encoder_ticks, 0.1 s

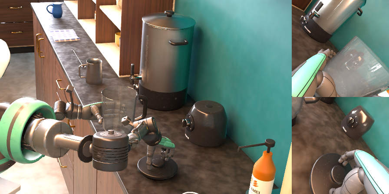R joints 58 109 -65 120 70 -43 41, 417 -475 39, 0 0 -100, 97 -25 0, 72, tips 15 3 124, 23 90 125, 6 90 125, -10 41 66, -22 39 60. L joints 58 11 -68 81 -145 10 -78, 542 -230 102, -10 -99 -9, -100 9 1, 96, tips 15 36 106, 21 -130 107, 4 -130 108, -13 -131 105, -30 -124 85. Torso joints 251. Camera -964 -1021 1011, 82 36 -43, 43 -90 6
2707,3286,1309,3411,2841,1564,2517,72,15,3,124,23,90,125,6,90,125,-10,41,66,-22,39,60,2707,2173,1276,2975,401,2165,1165,96,15,36,106,21,-130,107,4,-130,108,-13,-131,105,-30,-124,85,251

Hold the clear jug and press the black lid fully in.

2705,3281,1308,3407,2844,1561,2514,72,15,3,124,23,90,125,6,90,125,-10,40,66,-22,39,60,2701,2155,1283,2962,390,2169,1163,96,14,36,107,21,-130,107,4,-130,108,-13,-130,105,-31,-125,84,251
